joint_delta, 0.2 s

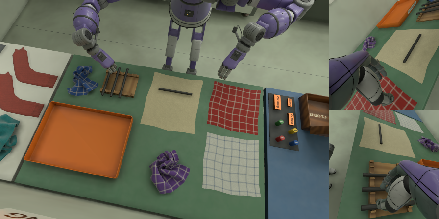R joints 64 73 -32 92 100 -83 -49, 434 -383 95, -21 -11 -97, 45 87 -19, 26, tips 15 26 124, 21 67 125, 4 67 125, -12 68 121. L joints 99 89 -71 140 74 -56 26, 392 234 163, 0 1 -100, -87 50 0, 45, tips 15 -17 124, 21 -77 126, 4 -77 125, -12 -78 122. Torso joints 399. Base. Camera 992 16 971, -37 -5 -93, -18 98 2

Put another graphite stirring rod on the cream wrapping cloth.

R573460438479534491408500t500500500i500500500m500500500r500499500 L501501501500501500499499t500500500i500501500m500501500r500500500 B500500500
